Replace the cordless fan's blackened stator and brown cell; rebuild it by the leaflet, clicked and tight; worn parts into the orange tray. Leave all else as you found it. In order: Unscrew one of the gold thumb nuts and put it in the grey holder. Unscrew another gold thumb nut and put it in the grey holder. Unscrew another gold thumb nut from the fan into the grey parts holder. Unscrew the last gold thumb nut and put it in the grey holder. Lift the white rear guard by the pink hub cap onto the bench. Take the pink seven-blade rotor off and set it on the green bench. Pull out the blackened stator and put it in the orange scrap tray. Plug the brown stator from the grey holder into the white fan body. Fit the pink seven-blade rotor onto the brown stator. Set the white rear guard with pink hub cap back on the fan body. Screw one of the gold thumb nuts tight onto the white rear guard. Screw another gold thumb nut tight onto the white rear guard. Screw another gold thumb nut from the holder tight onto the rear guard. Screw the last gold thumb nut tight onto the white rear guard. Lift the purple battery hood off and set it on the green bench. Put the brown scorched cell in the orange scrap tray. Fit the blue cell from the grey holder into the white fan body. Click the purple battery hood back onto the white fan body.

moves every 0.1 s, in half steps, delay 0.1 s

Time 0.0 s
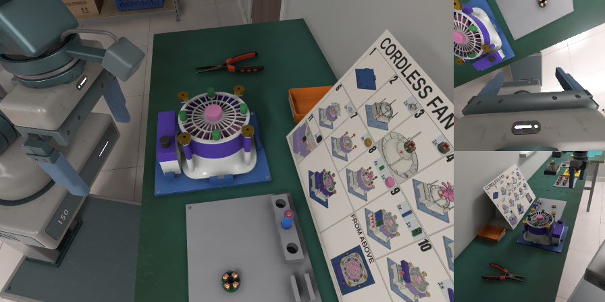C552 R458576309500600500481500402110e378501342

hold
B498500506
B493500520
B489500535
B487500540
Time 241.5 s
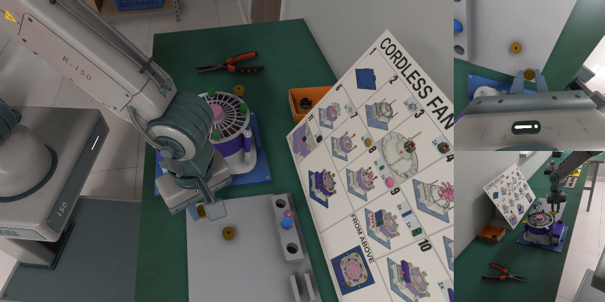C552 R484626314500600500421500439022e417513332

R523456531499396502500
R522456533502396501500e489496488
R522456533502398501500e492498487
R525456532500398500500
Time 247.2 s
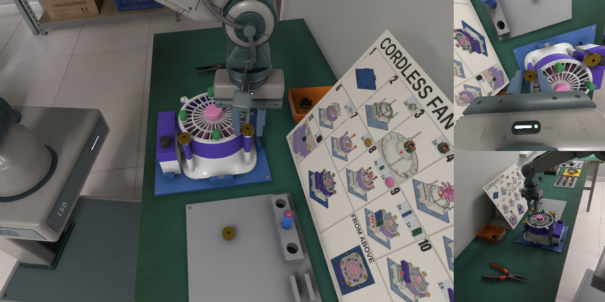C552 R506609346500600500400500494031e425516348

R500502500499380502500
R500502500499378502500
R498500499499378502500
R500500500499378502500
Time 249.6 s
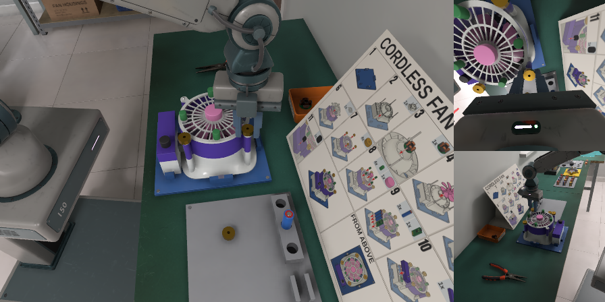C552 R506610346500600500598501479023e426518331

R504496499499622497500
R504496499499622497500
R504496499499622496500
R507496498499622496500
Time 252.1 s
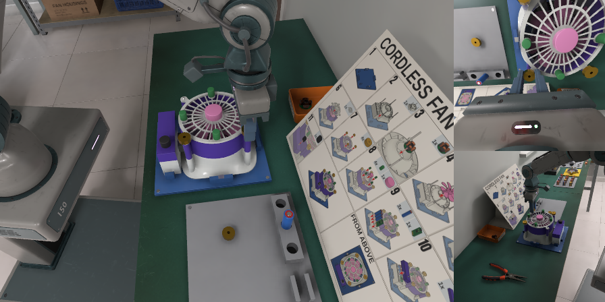C552 R506610346500600500485500599022e425517357

R501496498499380502500
R500502500499378502500
R500502500499378502500
R498500499500378500500
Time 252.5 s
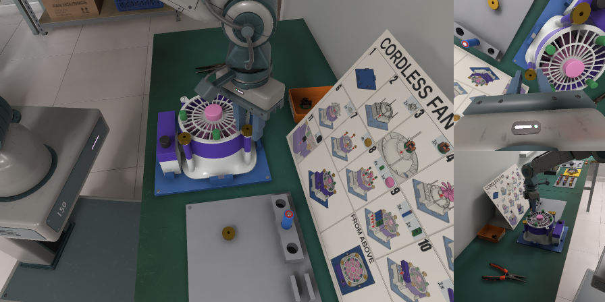C552 R506609346500600500419500558031e425516353

R500502500499378502500
R498502499499378502500
R500500500499378502500e500500468
R500500500499378502500
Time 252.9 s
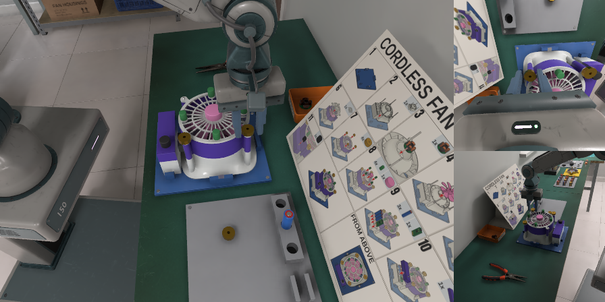C552 R506610346500600500404500473031e425516348

R500500500499380502500
R500502500501380503500
R498500499501378503500
R499500497500378500500
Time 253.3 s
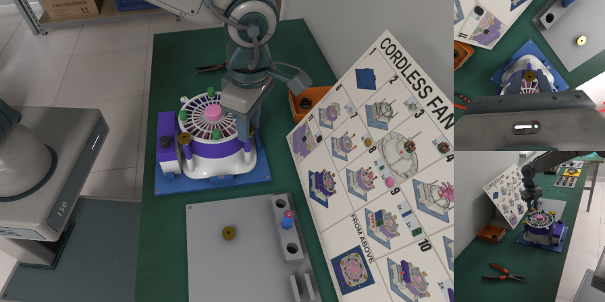C552 R506609346500600500461500408031e425516342

R500500500500378500500
R500500500499378502500
R500502500499378502500
R500502500499378502500
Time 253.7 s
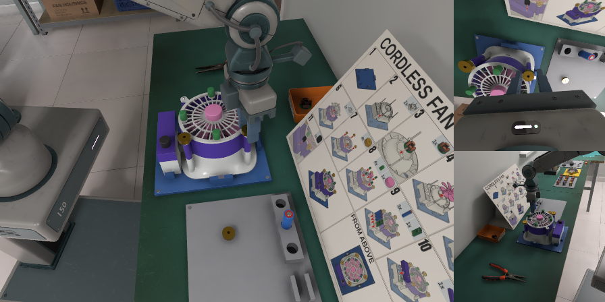C552 R506609346500600500547500412031e425516336

R500502500499380502500
R500500500499380502500
R498500499501378503500e502510465
R499500497501378503500
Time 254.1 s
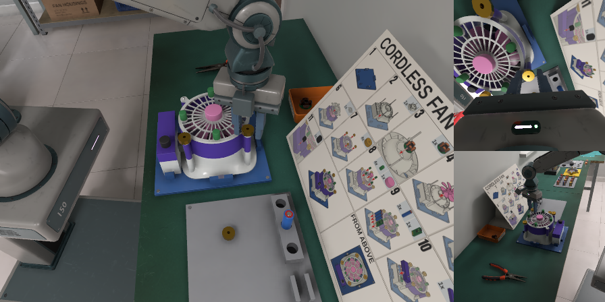C552 R506609346500600500598500481031e426518331

R501502498502378501500
R501500503500386500500
R500500500500428500500
R500502500500482500469
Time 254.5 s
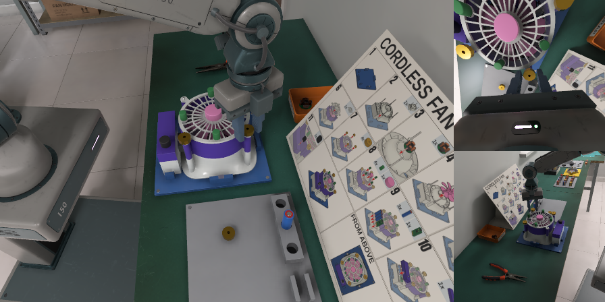C552 R506609346500600500577500564031e426520324

R500500500500546500500
R499498502500594500500
R498498499501618498500
R500498500501622498500
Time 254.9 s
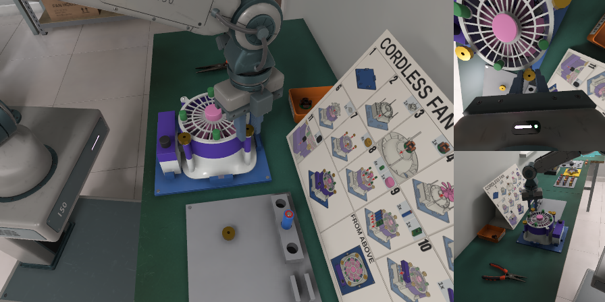C552 R506610346500600500589500545023e426519326

R502498501499622497500
R502496501499622497500
R504496501499624497500
R504496501499624497500
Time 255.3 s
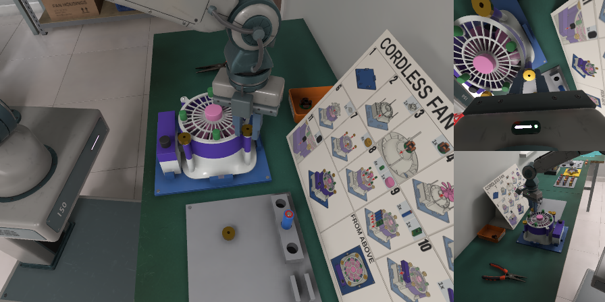C552 R506610346499600500591501459023e426517332

R506496500499622496500
R506496500499622496500
R507496498499622497500
R507496498499622497500
